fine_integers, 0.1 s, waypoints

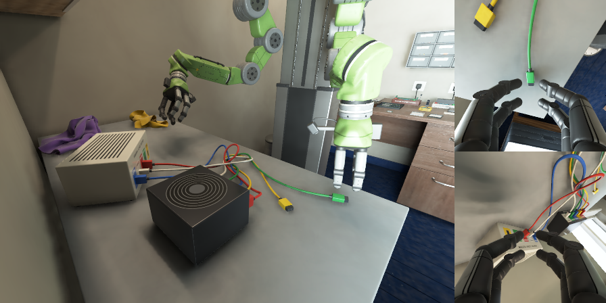R 514 -161 143, 54 52 -67, -30 86 42, 18, tips 18 -17 146, 18 17 147, -18 17 147, -18 -17 146. L 376 363 63, -3 10 -99, -95 -30 0, 27, tips 18 21 146, 18 -21 146, -18 -21 147, -18 22 147. Base. Camera 858 468 325, -63 -66 -41, -72 69 -2
51433,-16120,14284,-1998,23923,6751,1833,1837,-1727,14648,1842,1706,14670,-1842,1742,14655,-1842,-1742,14648,37647,36257,6303,-24848,18182,1336,2678,1815,2128,14648,1842,-2150,14635,-1842,-2132,14686,-1842,2190,14653,0,0,0

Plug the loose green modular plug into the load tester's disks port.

51387,-16126,14307,-1957,23907,6602,1887,1837,-1750,14642,1842,1720,14669,-1842,1747,14725,-1842,-1791,14723,37023,37338,5962,-25662,16683,1716,2640,1814,2120,14644,1842,-2101,14662,-1842,-2104,14680,-1842,2181,14648,-24,16,-2
